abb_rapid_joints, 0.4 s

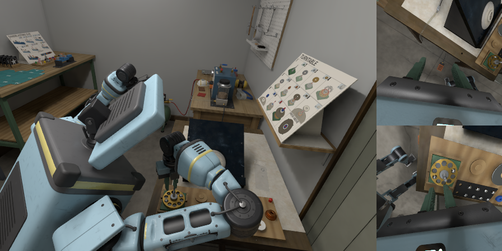R joints 142 37 -85 130 109 -93 23, 368 -120 138, 0 0 -100, 95 -32 0, 22. L joints 122 52 -38 115 93 -115 35, 484 272 281, 38 -19 -91, -42 -91 1, 65. Torso joints 262. Base. Camera 26 -569 756, 58 64 -51, 77 -63 8
T_ROB_R: MoveAbsJ [141.9,36.8,-84.7,129.7,109.4,-93.2,22.6], vmax, fine, tool0;
T_ROB_R: g_MoveTo 21.8;
T_ROB_L: MoveAbsJ [121.7,51.6,-37.9,114.7,93.1,-115.0,34.9], vmax, fine, tool0;
T_ROB_L: g_MoveTo 64.7;
Set_torso [261.6];
Set_base [0.0,0.0,0.0];

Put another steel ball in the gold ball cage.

T_ROB_R: MoveAbsJ [142.0,44.6,-87.1,125.8,107.7,-94.8,26.6], vmax, fine, tool0;
T_ROB_R: g_MoveTo 24.8;
T_ROB_L: MoveAbsJ [121.5,51.7,-38.0,114.8,93.0,-114.8,34.9], vmax, fine, tool0;
Set_torso [262.6];
Set_base [-0.1,0.0,0.0];
